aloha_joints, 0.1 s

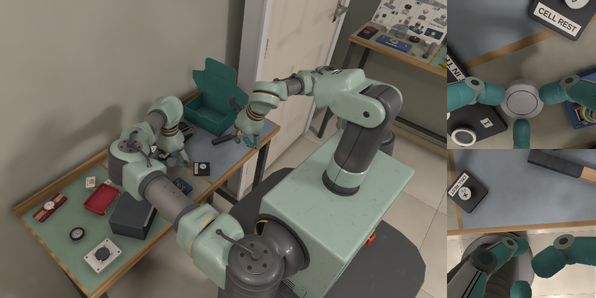R joints 75 48 -72 136 -153 123 -19, 424 -193 128, 30 3 -95, -47 -86 -17, 9, tips 0 0 147, 17 9 109, -17 9 108. L joints 88 5 -104 67 121 -91 102, 562 -11 42, -1 0 -100, -97 -23 1, 37, tips 0 27 132, 22 -13 132, -23 -13 133. Torso joints 386. Base. Camera -68 442 918, 46 -52 -72, -71 -70 5
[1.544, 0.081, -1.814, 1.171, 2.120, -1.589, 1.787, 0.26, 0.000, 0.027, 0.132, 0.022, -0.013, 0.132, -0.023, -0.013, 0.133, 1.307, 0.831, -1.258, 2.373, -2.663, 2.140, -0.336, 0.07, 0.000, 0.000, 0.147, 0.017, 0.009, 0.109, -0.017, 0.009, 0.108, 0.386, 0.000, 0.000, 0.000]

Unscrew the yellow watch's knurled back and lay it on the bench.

[1.485, 0.059, -1.810, 1.111, 2.063, -1.563, 1.701, 0.16, 0.000, 0.021, 0.129, 0.014, -0.008, 0.128, -0.015, -0.008, 0.128, 1.308, 0.831, -1.258, 2.374, -2.663, 2.141, -0.336, 0.07, 0.000, 0.000, 0.147, 0.017, 0.009, 0.108, -0.017, 0.009, 0.108, 0.386, 0.000, 0.000, 0.000]
